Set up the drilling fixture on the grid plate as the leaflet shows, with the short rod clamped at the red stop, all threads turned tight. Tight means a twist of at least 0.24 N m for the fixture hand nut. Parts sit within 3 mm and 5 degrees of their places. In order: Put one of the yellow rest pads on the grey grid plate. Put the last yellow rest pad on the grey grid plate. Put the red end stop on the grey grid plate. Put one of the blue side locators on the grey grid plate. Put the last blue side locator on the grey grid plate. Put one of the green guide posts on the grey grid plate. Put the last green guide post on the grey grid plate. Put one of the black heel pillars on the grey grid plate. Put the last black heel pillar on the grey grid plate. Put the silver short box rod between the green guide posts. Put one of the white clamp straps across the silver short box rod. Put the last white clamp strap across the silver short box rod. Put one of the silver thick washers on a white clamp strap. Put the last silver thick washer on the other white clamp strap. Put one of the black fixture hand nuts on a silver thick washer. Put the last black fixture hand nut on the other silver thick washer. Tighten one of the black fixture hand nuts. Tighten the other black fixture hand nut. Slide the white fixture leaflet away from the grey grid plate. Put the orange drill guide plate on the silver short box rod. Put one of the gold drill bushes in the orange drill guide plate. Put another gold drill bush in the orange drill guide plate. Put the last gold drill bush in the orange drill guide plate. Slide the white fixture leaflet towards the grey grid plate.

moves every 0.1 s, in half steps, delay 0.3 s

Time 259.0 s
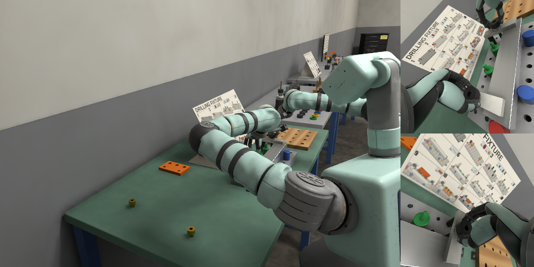C521 R576617556500600500435500576028t509521604i520560605m506562605e660578509 L546617505500600500543500410027t516481605i520440605m505441605e502570432

R502496496500554500500m500486495 L502496496500554500500
R502496496500556500500 L502496496500556500500
R502496496501556498500 L501496498503556499500
R502496496501552498500t510524491 L502496496503552499500t496477492
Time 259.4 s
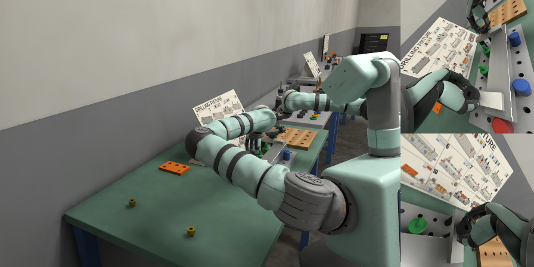C521 R577617556500600500454500589027t510521604i521560605m505561605e659576509 L546617505500600499522500402027t515480604i520440605m505441605e499574430

R501496498501532498500 L499496497500532500500
R499494497501512498500 Lt494477492m501511496
hold
Rt512524492i497486496 Lt492477492
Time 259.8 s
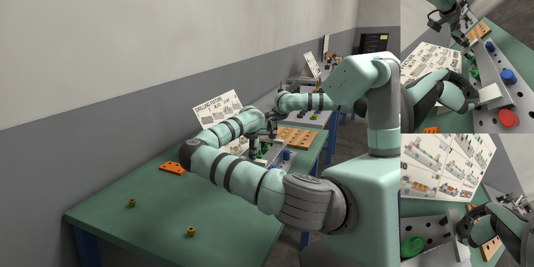C521 R577617556500600500490500599026t509522604i521560605m506560605e652573509 L546617505500600501484501401025t517479604i520441605m504441605e494581426

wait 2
Rt513524491 Lt491477492i499510497
R498494499
hold
R498494499t514525491 Lt490477492i499509498
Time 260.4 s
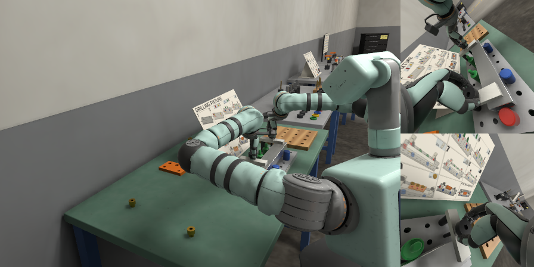C521 R577617557500600500492500600026t509521604i521559605m506560605e650573509 L546617505500600500482500402025t517479604i520442605m505441605e494581426

R498494499500502500500
hold
L496496498500512500500
L496496498500534500500
Rt514526490 L496496498500550500500t489477491
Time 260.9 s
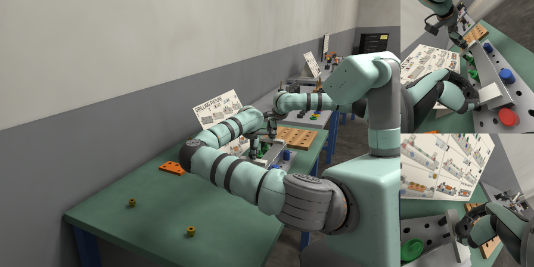C521 R577617557500600500492500600026t510520604i521559605m506559605e650573509 L547617505500600500482500402025t516479604i520442605m505441605e494581426

L496496498500554500500
L496496498500556500500
L496496498499556502500
L496496498502546501500
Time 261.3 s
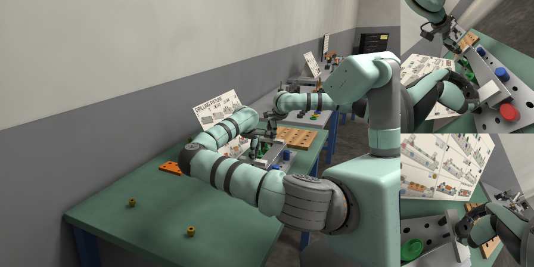C521 R577617557500600500492500600026t510520604i521559605m506559605e650573509 L547617505500600500461500408025t516479604i520442605m505441605e493584425

L496496498500526500500
hold
hold
R496494498500498500500t511522493i497489497m499491497 L496496498500498500500t492481494i499507498m500509497
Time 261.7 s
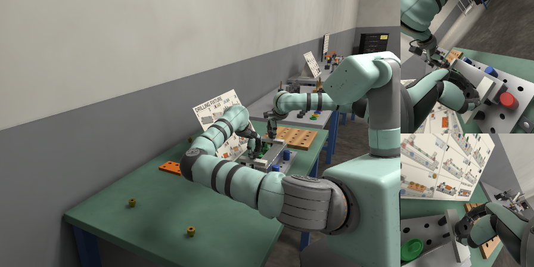C521 R577617557500600500492500600026t511520604i521559605m506559605e650573509 L547617505500600501430501428024t518479604i520442605m505441605e494589427

R496494498500494500500t505508498i499496499m500497499 L496496498500494500500t495493498i500503499m501503499
R496494498500486500500t500499500i500501500m500501500 L496496498499486502500t500501500i500499500m500499500
R497494496500480500500t500499500 L498496499499480502500i500499500
R497494496500484500500t500499500i500502500m500502500 L498496499500484500500t499502500i500498500m500498500
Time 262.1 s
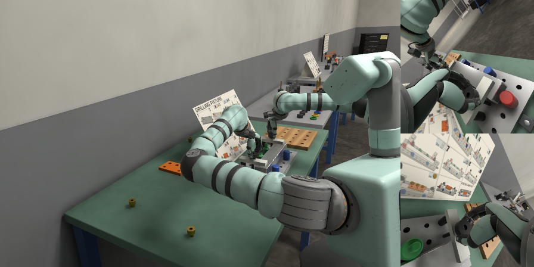C521 R577617557500600500491500600026t511520604i521559605m506559605e650573509 L547617505501600500429501430024t519479604i520442605m504441605e494589427

R499496497500492500500t501499500i500502500m500502500 L497498496500492500500t498502500i500498500m500498500
Rt501495500i500505500m500505500 Lt498505500i500495500m500495500
Rt502493500i500505500m500508500 Lt496507500i500494500m500495500
Rt502495500m500506500 Lt495505500i499495500m501496500
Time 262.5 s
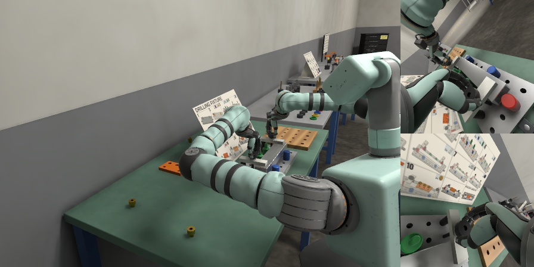C521 R577617557501600500479500598031t510517604i521561605m505561605e653574509 L546617505500600500438500422029t520482604i521440605m504440605e494587426

Rt501498500i499502500m500501500 Li499498500
hold
Rt500501500 Lt498500500
L502496496
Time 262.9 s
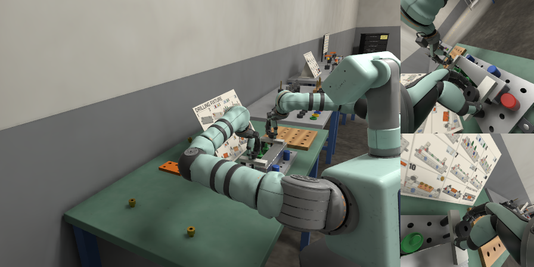C521 R576617557501600500478501597043t512512604i521566605m505568605e653574509 L546617505500600500439500421040t516487604i520434605m505434605e494587426

R502498496 L504494497
hold
hold
R501496498
hold
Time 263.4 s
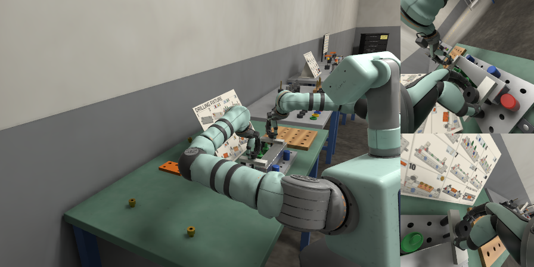C521 R577617557501600500478501598042t512512604i520566605m505566605e653574509 L546617505500600500439500421041t513488604i520434605m505434605e494587426

Rt500506500i500495500m500495500 Lt500494500i500505500m500505500
Rt500511500i500489500m500489500 Lt500489500i500511500m500510500
Rt500512500i500488500m500488500 Lt500488500i500511500m500511500
Rt500502500i500499500m500499500 Lt500497500i500502500m500502500
Rt502515496i499495498m500495497 Lt501488497i499502499m500503498
Rt503529489i498488495m499489494 Lt502474491i499509497m499510495
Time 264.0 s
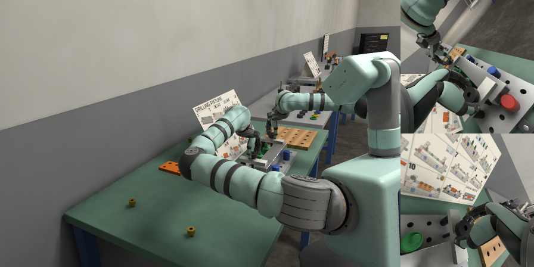C521 R577617557501600500478501598033t512517604i520562605m505562605e653574509 L547617505500600500439500421033t513484604i520438605m505438605e494587426

Rt504535485i498483495m499484493 Lt504465485i498515495m499515493
Rt504533486 Lt503467486
Rt505534485i498481494m500482493 Lt503466485i498518494m500518493
L500498500500502500500
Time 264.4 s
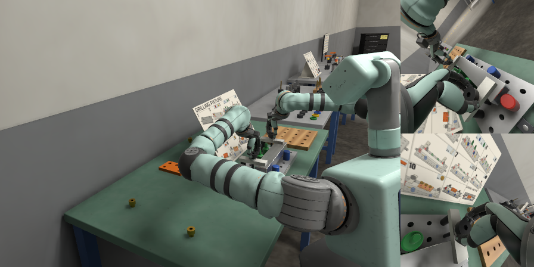C521 R577617557501600500478501597027t512520604i520559605m505559604e653574509 L546617505500600500439500421026t514480604i520441605m505440604e494587426

R500496500502506501500m500483493 L500498500500508500500
R498496499502514501500 L500498500500514500500t502466485i498517495
R499496497500522500500 L501498498500522500500
R499496497500530500500 L501498498500530500500
R501494498500536500500 L503498499500536500500
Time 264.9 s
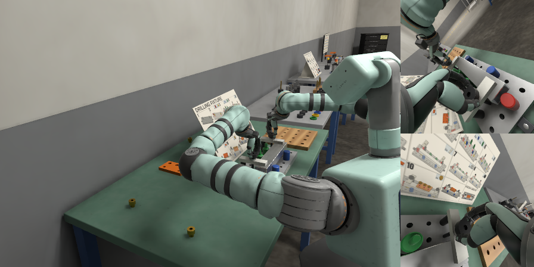C521 R577617557500600500481500598026t512520604i521559605m506559605e653574509 L546617505500600500436500423026t515480604i520442605m505441604e494587426

R501494498500538500500t509535484 L504498497500538500500t497466485i498518494m500516494
R503494499502538501500 L503498495500538500500
R504494497502536501500t514535484i497484495m498482493 L503498495502538501500t492466485
R504494497501536498500 L505498494502538501500
